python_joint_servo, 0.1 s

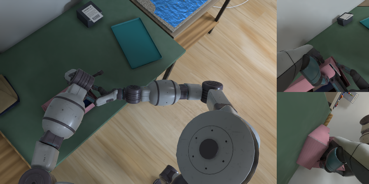R joints 45 42 -43 114 -2 -11 -42, 744 -79 98, 100 5 -5, -5 100 2, 1, tips 20 44 153, 25 65 154, 5 67 155. L joints 110 28 -88 100 59 -78 66, 757 -33 166, -15 2 -99, -98 14 15, 54, tips 22 -21 153, 30 -95 154, 6 -95 155. Torso joints 450. Base. Camera 266 327 1509, 17 -37 -91, -77 -63 11
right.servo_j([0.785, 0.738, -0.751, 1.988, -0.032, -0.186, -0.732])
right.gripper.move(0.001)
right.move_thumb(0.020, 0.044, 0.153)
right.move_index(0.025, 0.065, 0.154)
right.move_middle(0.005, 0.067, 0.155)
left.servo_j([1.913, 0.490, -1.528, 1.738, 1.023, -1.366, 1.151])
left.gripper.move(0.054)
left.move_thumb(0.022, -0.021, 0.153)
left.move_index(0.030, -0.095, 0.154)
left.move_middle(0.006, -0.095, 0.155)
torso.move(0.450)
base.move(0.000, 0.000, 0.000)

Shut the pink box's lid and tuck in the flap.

right.servo_j([0.784, 0.738, -0.749, 1.987, -0.032, -0.185, -0.732])
right.move_thumb(0.020, 0.045, 0.152)
right.move_index(0.025, 0.066, 0.154)
right.move_middle(0.005, 0.068, 0.154)
left.servo_j([1.912, 0.488, -1.529, 1.733, 1.022, -1.365, 1.151])
left.gripper.move(0.039)
left.move_thumb(0.023, -0.026, 0.153)
left.move_middle(0.006, -0.096, 0.155)
